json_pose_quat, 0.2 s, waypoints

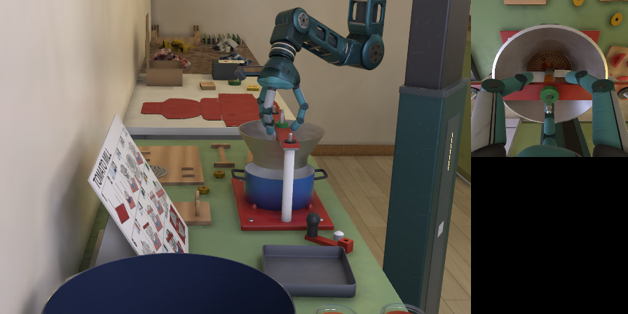R 162 301 963, 0 0 -100, 11 -99 0, 62, tips 0 -40 153, 34 20 153, -35 20 153. Base. Camera -557 1666 1356, 50 -82 -30, -85 -53 2
{"arm": {"position": [0.162, 0.301, 0.963], "rotation": [0.000, 0.999, 0.053, -0.001], "gripper": 0.062, "thumb": [0.000, -0.040, 0.153], "index": [0.034, 0.020, 0.153], "middle": [-0.035, 0.020, 0.153]}, "base": [0.000, 0.000, 0.000]}

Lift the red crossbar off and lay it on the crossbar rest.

{"arm": {"position": [0.162, 0.302, 0.960], "rotation": [-0.001, 0.999, 0.053, 0.000], "gripper": 0.063, "thumb": [0.000, -0.039, 0.153], "middle": [-0.034, 0.020, 0.153]}}
